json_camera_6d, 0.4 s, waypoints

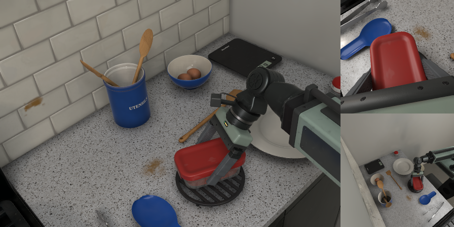R 86 128 1002, -49 76 43, -30 -61 73, 97. Camera 1745, -9 -75 -66
{"arm": {"position": [0.086, 0.128, 1.002], "rotation": [-0.818, -0.229, -0.527, -0.299, -0.614, 0.730], "gripper": 0.097}}

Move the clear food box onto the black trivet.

{"arm": {"position": [0.088, 0.138, 1.011], "rotation": [-0.818, -0.228, -0.527, -0.299, -0.615, 0.730], "gripper": 0.092}}
